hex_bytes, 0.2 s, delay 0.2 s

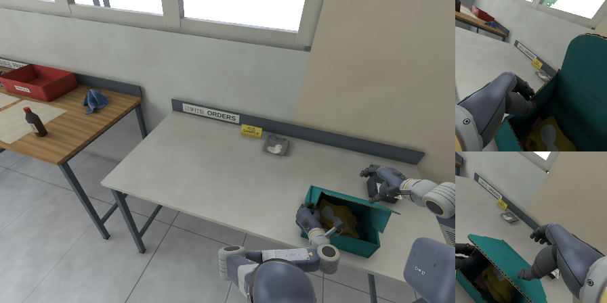R 505 602 519, -14 94 31, 1 -31 95, 80, tips 15 -1 124, 21 95 125, 4 94 125, -13 95 122, -28 95 107. L 372 772 551, 55 38 74, 77 12 -63, 0, tips 15 -40 125, 21 -56 125, 4 -53 126, -12 -53 121, -28 -50 109. Base. Camera 923, 2 66 75, 100 -4 0

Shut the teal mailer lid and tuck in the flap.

8147BF8187EB7F98062A1800800800800800800800800800800800800800800800800800800800800800FFF800800800800800800800800800800800800800800800800800800
